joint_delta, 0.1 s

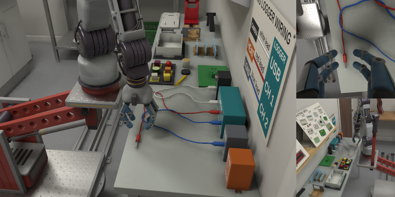R joints 53 14 143 5 25 -53, 493 -252 62, 1 4 -100, 100 -7 1, 38, tips 19 -28 146, 18 27 146, -18 27 146, -18 -27 147. Torso joints 382. Base. Camera 624 -989 644, -11 83 -55, 99 12 -2

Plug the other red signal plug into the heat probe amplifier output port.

R502505502494492504501t500500500i500500500m500501500r500500500
